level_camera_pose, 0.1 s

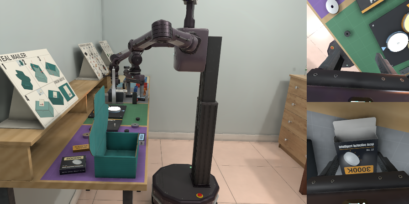R -312 487 1951, 1 100 0, -29 0 96, 88. L -100 351 1391, 0 100 0, -81 0 59, 89. Base. Camera 504, 1 28 96, 100 -3 0
R422622738501600500471500596088 L475588598500600500419500559089 B500500500

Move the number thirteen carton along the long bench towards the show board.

R422622738500600500471500596098 L475588598501600500419501559089
